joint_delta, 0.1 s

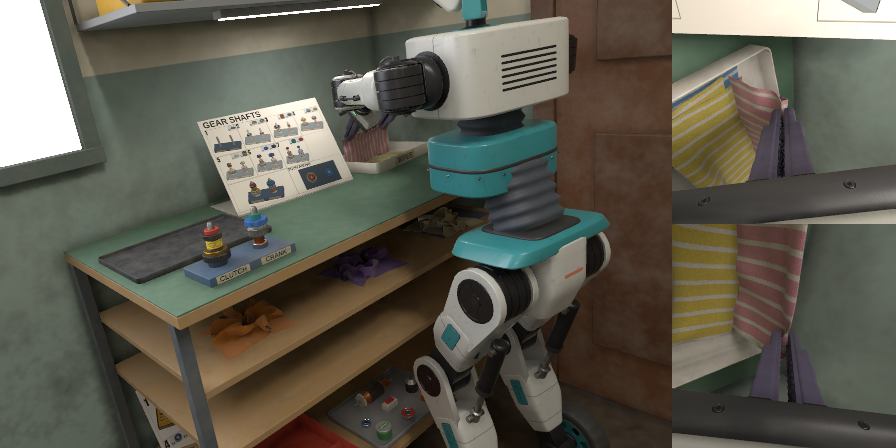R joints 95 28 -112 47 -88 33 102, 811 -288 119, 74 7 -67, 65 19 73, 8. L joints 86 -12 -94 38 -131 49 -16, 754 -96 119, 77 -15 -62, 64 19 74, 3. Torso joints 324. Base. Camera -799 937 429, 81 -49 -31, -55 -83 -14

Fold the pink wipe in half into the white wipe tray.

R505508494517502527501497 L497500510508524522491503 B500500500
